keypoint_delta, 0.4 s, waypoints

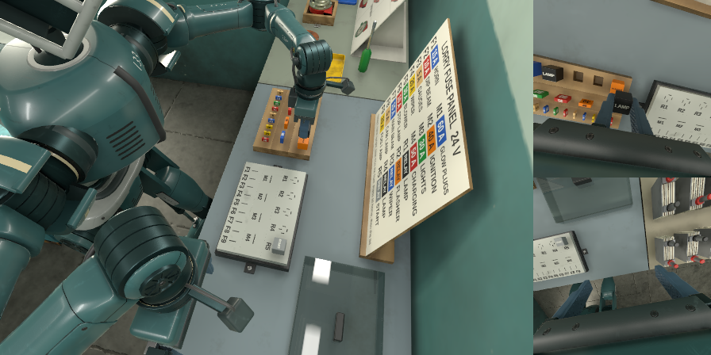R -110 475 109, 0 100 0, -21 0 -98, 110. L 88 621 582, 0 100 0, -23 0 -97, 27. Base. Camera 726, -1 82 57, 100 2 0

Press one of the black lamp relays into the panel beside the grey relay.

R500500500 L465500358507499525495499474 B500500500
